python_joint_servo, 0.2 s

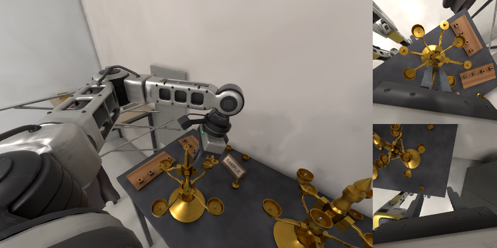R joints 135 78 -103 126 110 -99 29, 333 -299 369, 19 7 -98, 34 -94 0, 59. L joints 95 51 -94 116 99 -106 -161, 350 235 232, -21 22 -95, 73 68 0, 13. Torso joints 464. Base. Head 42 33. Camera 106 60 558, 62 56 -54, 67 -74 0
right.servo_j([2.350, 1.367, -1.800, 2.192, 1.919, -1.733, 0.512])
right.gripper.move(0.059)
left.servo_j([1.666, 0.890, -1.639, 2.024, 1.722, -1.844, -2.818])
left.gripper.move(0.013)
torso.move(0.464)
base.move(0.000, 0.000, 0.000)
head.move(0.733, 0.573)

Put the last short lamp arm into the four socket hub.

left.servo_j([1.656, 0.885, -1.646, 2.022, 1.711, -1.840, -2.819])
left.gripper.move(0.000)
